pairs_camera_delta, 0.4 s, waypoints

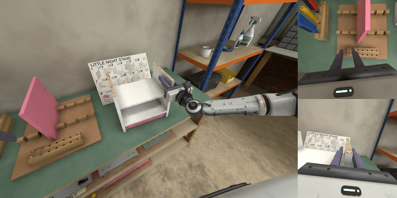R 85 -122 615, -39 -63 67, 92 -27 28, 36. L -529 157 396, -26 45 86, 78 -43 46, 35. Base. Head -15 43. Camera 585, 0 -73 -69

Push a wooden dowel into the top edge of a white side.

R: position x=+4 y=-36 z=-39 rotation rx=-1.6 ry=+0.5 rz=-0.2 | L: position x=+8 y=+62 z=+51 rotation rx=-3.0 ry=-1.5 rz=-5.0 grip=-13 | base forward=+0 left=+0 turn_left=+0.0
